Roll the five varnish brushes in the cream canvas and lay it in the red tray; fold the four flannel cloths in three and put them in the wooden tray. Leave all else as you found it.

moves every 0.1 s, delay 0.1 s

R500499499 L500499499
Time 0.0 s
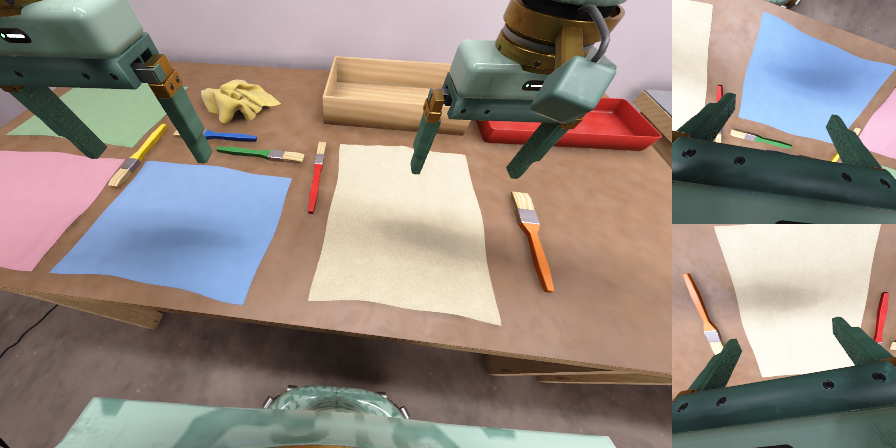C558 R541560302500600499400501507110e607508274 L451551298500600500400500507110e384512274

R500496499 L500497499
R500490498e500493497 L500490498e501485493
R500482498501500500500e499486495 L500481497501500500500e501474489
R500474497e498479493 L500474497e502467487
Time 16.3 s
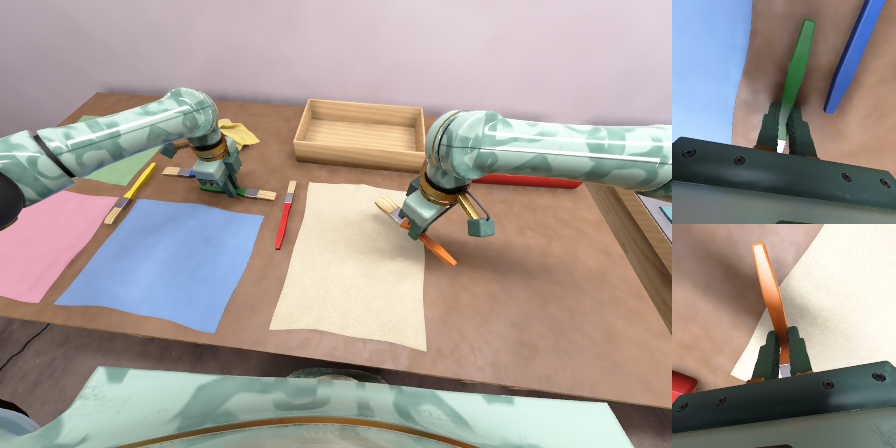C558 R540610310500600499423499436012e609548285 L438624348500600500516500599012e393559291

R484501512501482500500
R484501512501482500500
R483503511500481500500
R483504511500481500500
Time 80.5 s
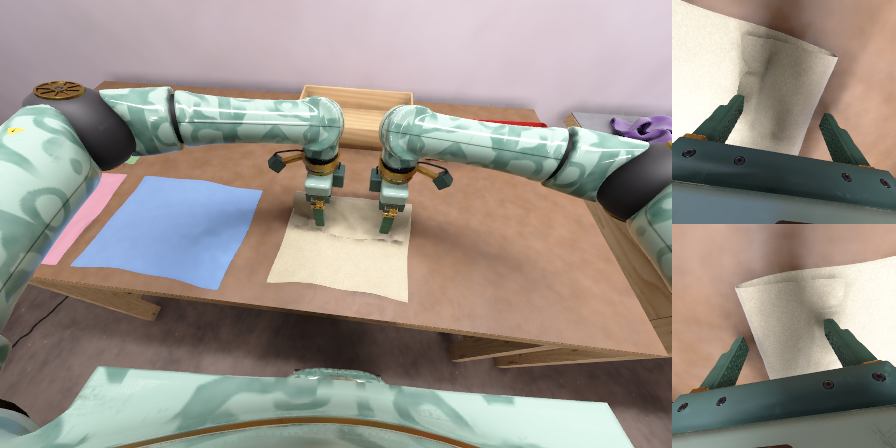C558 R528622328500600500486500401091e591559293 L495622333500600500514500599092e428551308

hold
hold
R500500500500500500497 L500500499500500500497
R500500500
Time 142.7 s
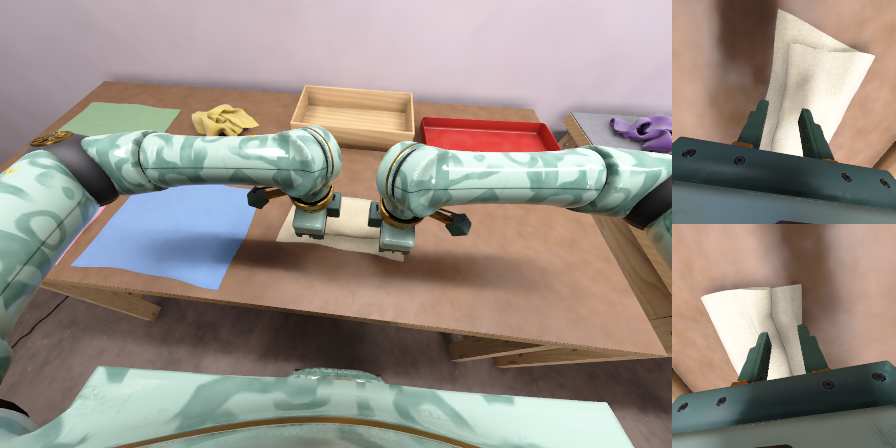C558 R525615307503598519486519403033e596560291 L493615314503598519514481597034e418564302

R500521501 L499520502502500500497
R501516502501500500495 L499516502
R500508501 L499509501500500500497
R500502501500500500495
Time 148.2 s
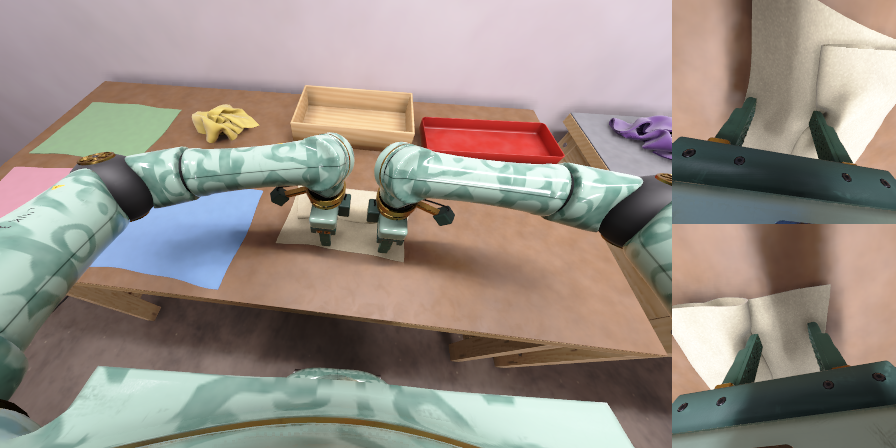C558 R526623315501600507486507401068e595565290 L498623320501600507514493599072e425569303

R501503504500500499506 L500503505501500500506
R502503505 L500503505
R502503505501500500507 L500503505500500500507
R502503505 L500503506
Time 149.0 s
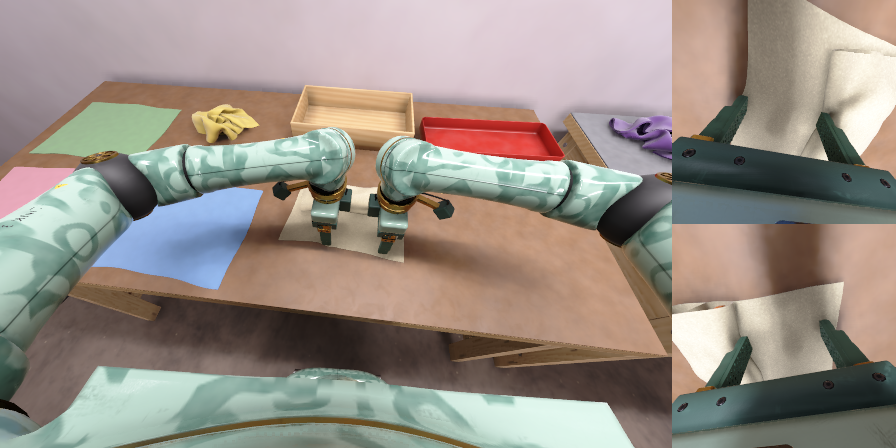C558 R527623317500600506486506401082e595565290 L498623322501600506514494599084e426569303

hold
hold
hold
hold
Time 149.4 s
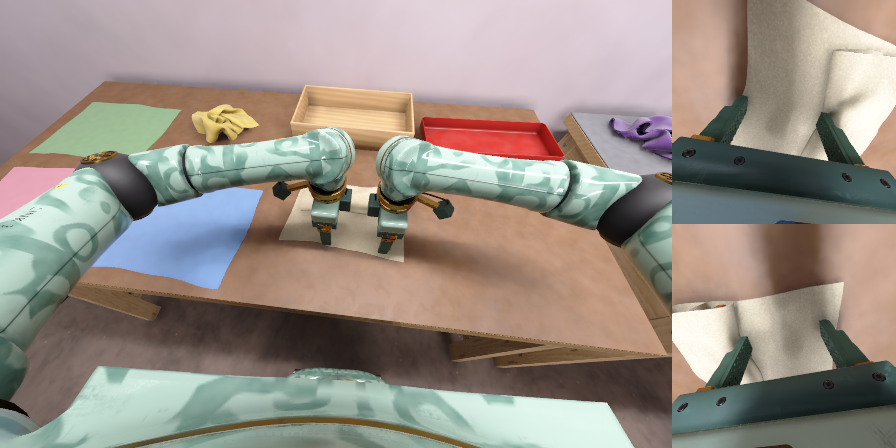C558 R527623317500600506486506401082e595565290 L498623322501600506514494599083e426569303

hold
hold
hold
hold
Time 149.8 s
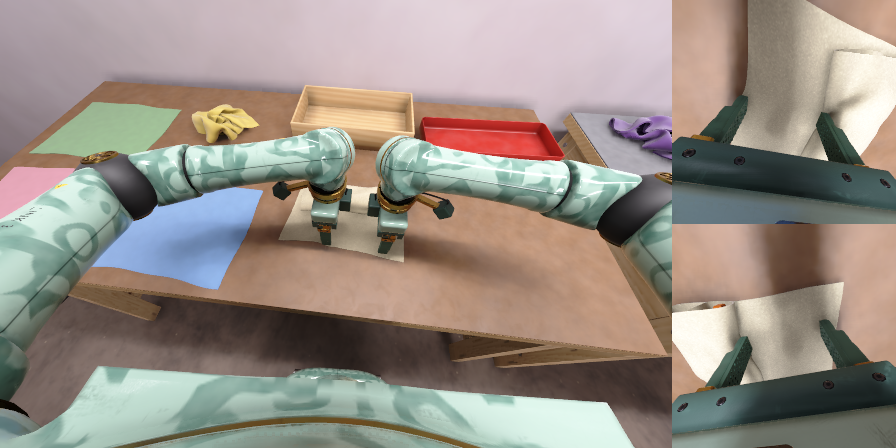C558 R527623317500600506486506401082e595565290 L498623322501600506514494599083e426569303

hold
hold
hold
hold
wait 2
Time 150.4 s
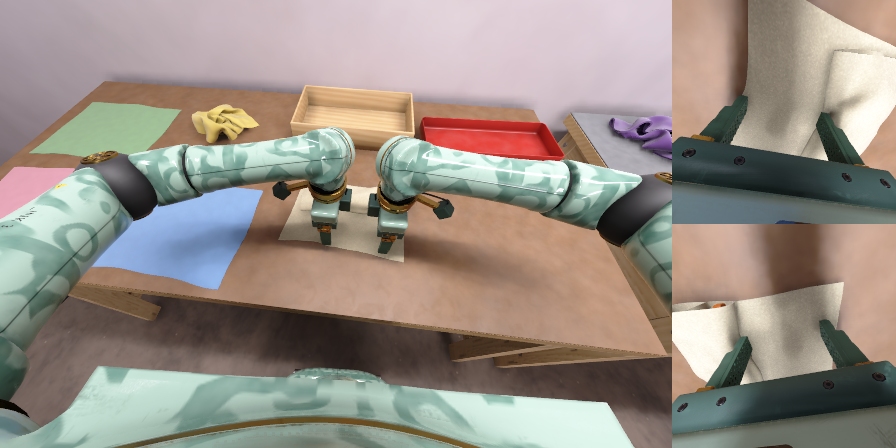C558 R527623317500600506486506401082e595565290 L498623322501600506514494599084e426569303

hold
hold
hold
hold
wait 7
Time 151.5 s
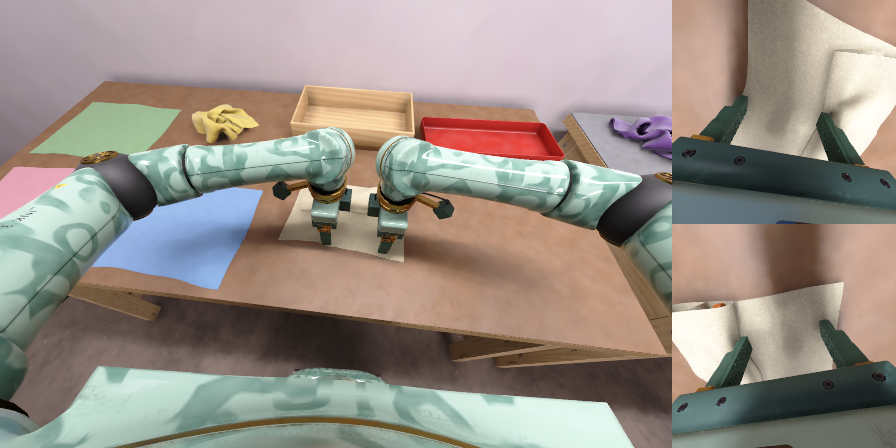C558 R527623317500600506486506401082e595565290 L498623322501600506514494599084e426569303

hold
hold
hold
hold
hold
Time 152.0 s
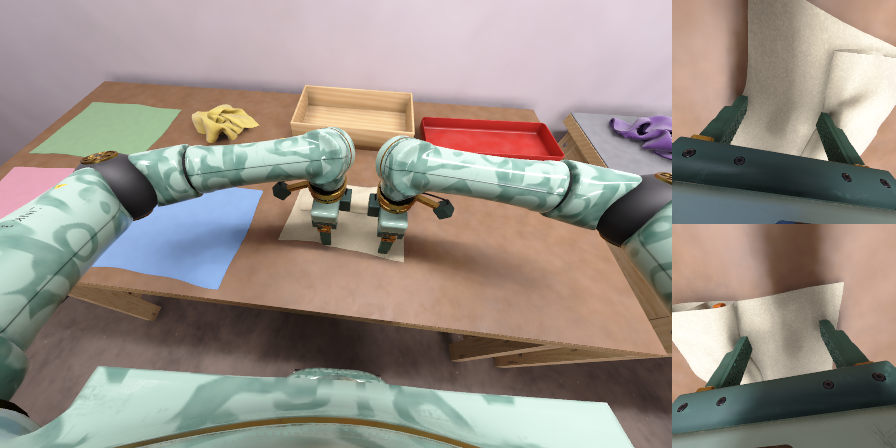C558 R527623317500600506486506401082e595565290 L498623322501600506514494599084e426569303

hold
hold
hold
hold
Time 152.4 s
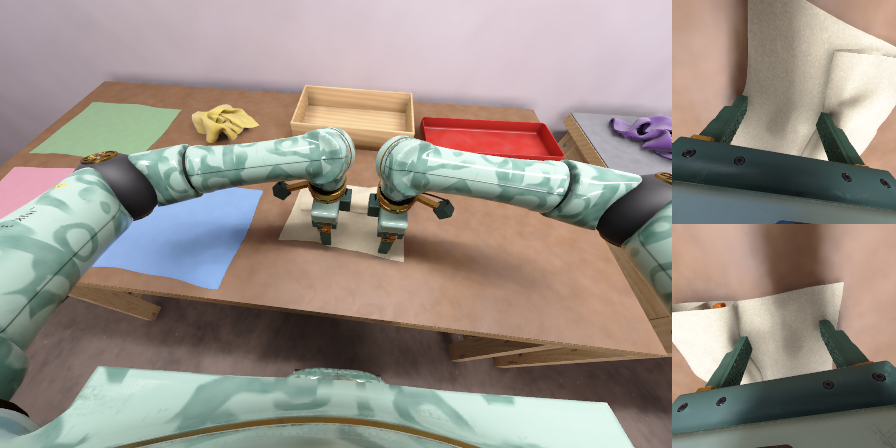C558 R527623317500600506486506401082e595565290 L498623322501600506514494599084e426569303

hold
hold
hold
hold
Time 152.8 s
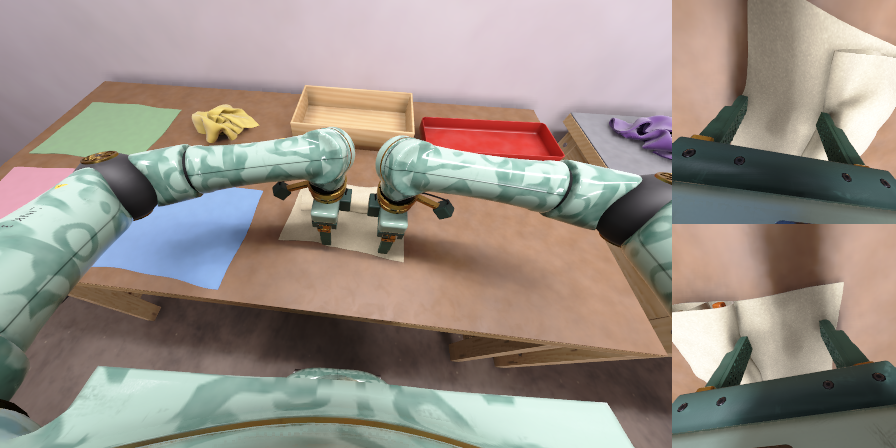C558 R527623317500600506486506401082e595565290 L498623322501600506514494599084e426569303

hold
hold
hold
hold
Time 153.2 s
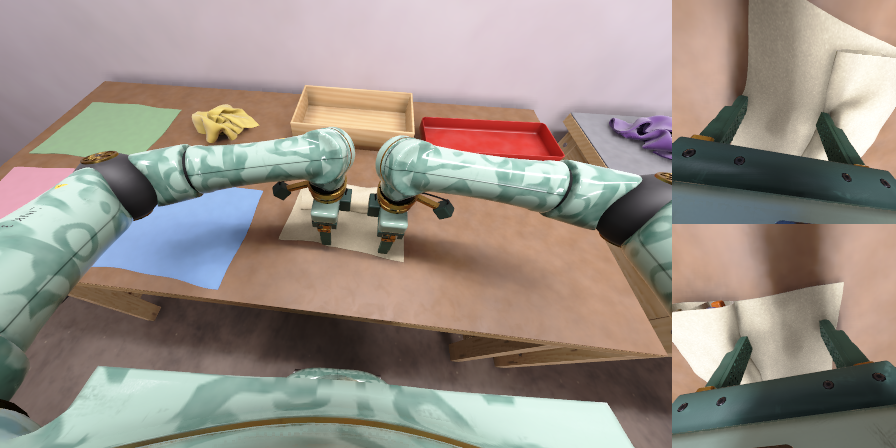C558 R527623317500600506486506401082e595565290 L498623322501600506514494599083e426569303

hold
hold
hold
hold
hold
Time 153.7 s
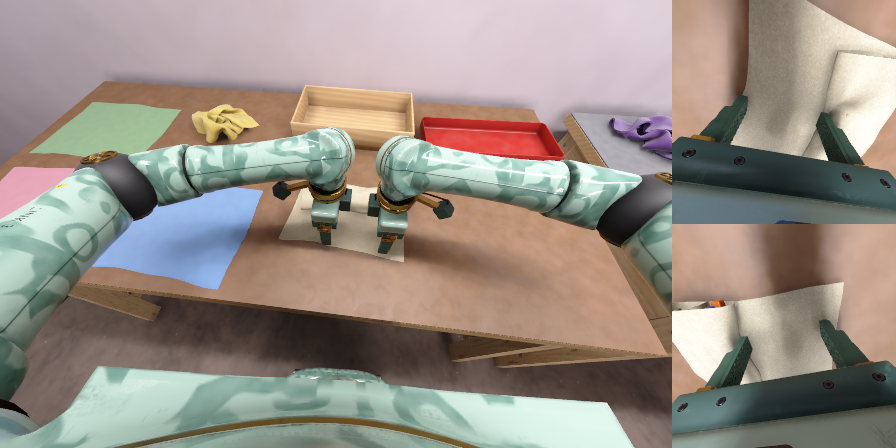C558 R527623317500600506486506401082e595565290 L498623322501600506514494599083e426569303

hold
hold
hold
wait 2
R501503499501500499490 L499501499501500500491
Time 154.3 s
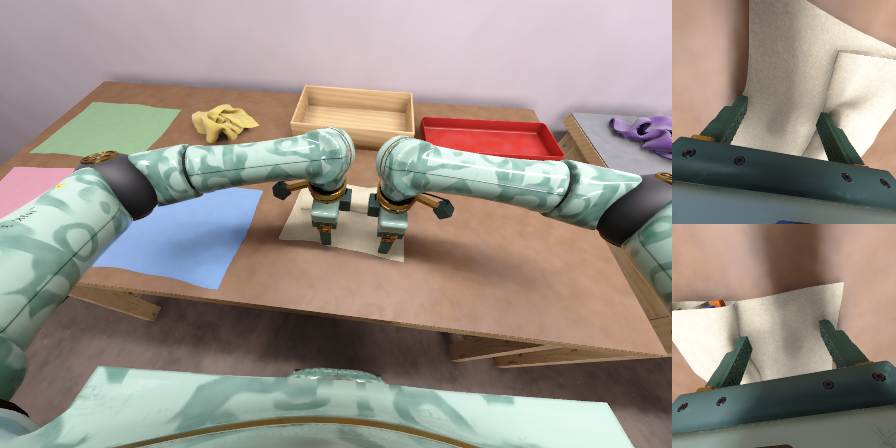C558 R527623317500600506486506401082e595565290 L498623322501600506514494599083e426569303

R500503497 L499497497
R500503497 L499490499
L499482502
L498477508
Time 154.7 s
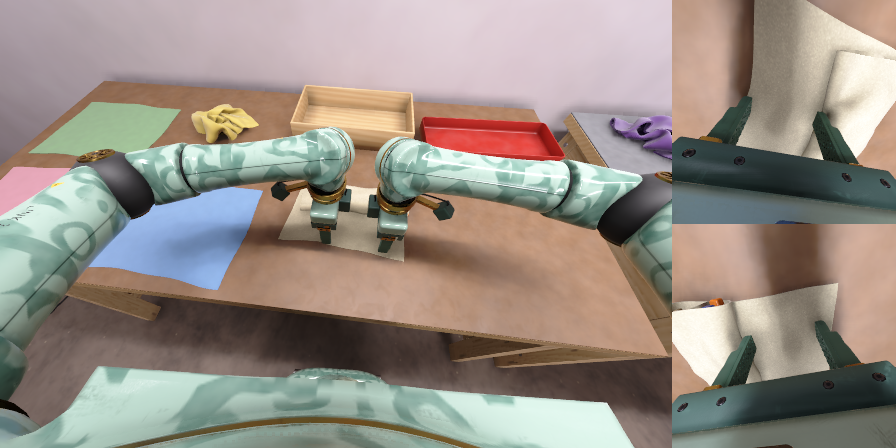C558 R527623316501600506486506401072e595565290 L498621321501600507514493599074e425566304

L497475515499500500495
R500503499501500500500 L496476524
L495480530498500500485e506490504
L494486534497500501500
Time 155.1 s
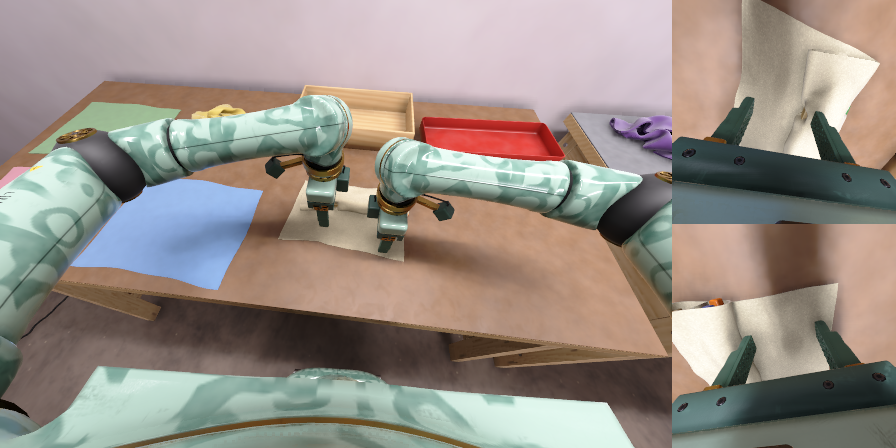C558 R527623316501600506486506401072e595565290 L496611329501600506514494599056e426560306

L493491536498500501484
L494495536498500500500
L494500536498500500492
L495505534
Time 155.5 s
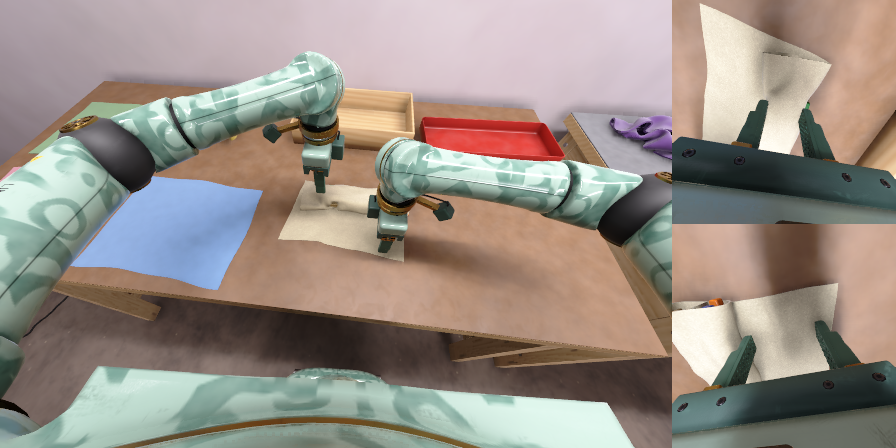C558 R527623316501600506486506401072e595565290 L494607344501600501514499599030e432558307

L496509530499500501500
L497512523
L498513517
L499509509501500500500
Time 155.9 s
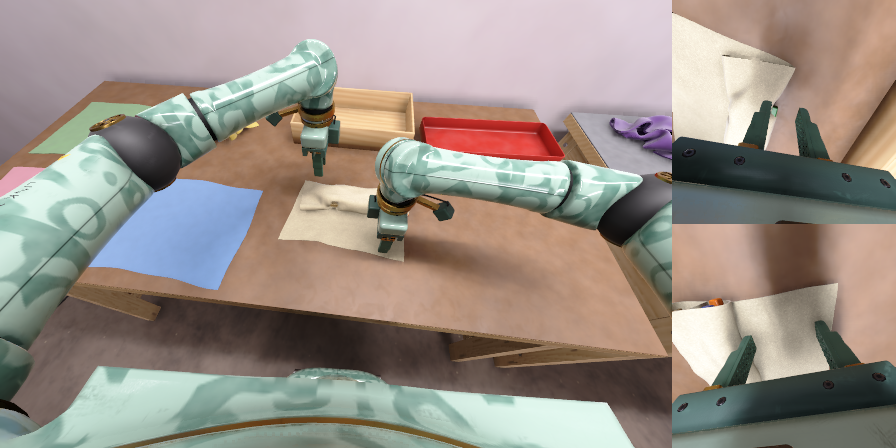C558 R527623316501600506486506401072e595565290 L493611356500600499514501599030e439559307

hold
hold
hold
L500506502
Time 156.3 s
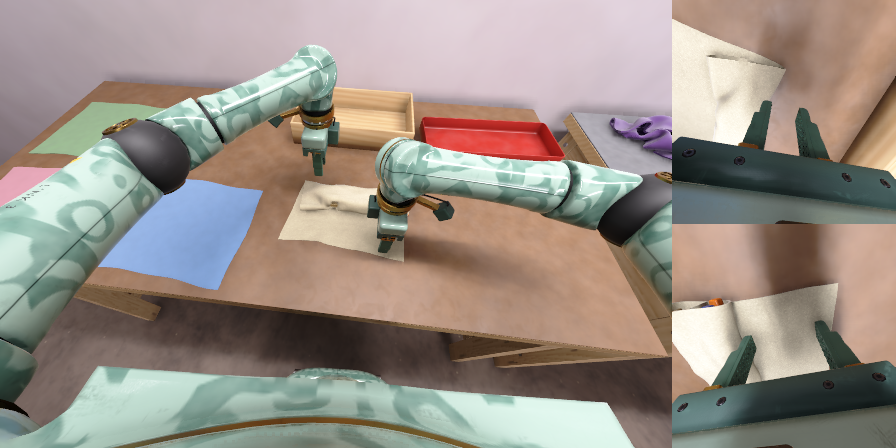C558 R527623316501600506486506401072e595565290 L493612358500600500514500599030e440560307

L500513504
L500518505
L500519505
L500517504
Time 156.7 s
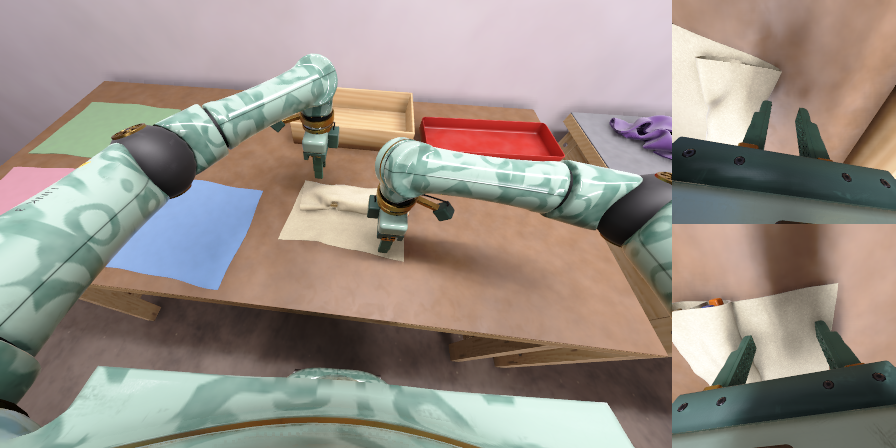C558 R527623316501600506486506401072e595565290 L493618359500600500514500599030e443562306

L500515503
L501509500
L501503496
L501499494
